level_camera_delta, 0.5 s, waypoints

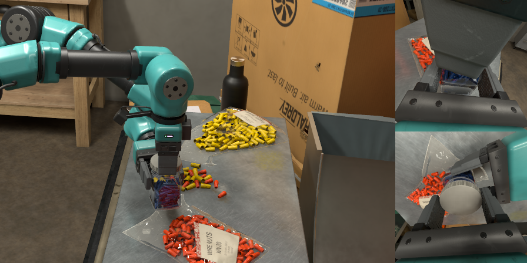R -30 736 1157, -1 100 0, -8 0 100, 66. L -35 792 1169, 30 21 -93, -95 1 -30, 63. Camera 893, 2 50 87, 100 -5 0

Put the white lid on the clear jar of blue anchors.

R500512500500502500494 L500500500500500500492
